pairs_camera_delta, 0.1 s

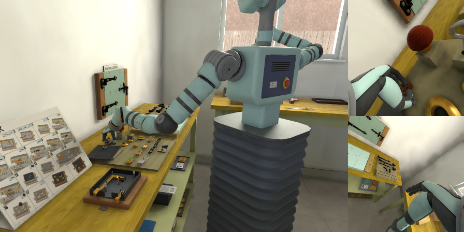R 494 -362 1588, -2 97 26, -60 -22 77, 81, tips 13 -10 103, 18 89 104, 3 90 105. L -329 147 1244, -2 96 27, 89 15 -44, 4, tips 15 -26 91, 15 -50 92, 6 -36 62. Base. Camera 478, 2 -96 -27

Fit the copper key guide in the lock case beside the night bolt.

R: position x=+0 y=+0 z=+0 | L: position x=+0 y=+0 z=+0 grip=+1 thumb thumb_x=+0 thumb_y=+0 thumb_z=-1 index index_x=+0 index_y=+3 index_z=-2 middle middle_x=+0 middle_y=+0 middle_z=-1 | base forward=+0 left=+0 turn_left=+0.0
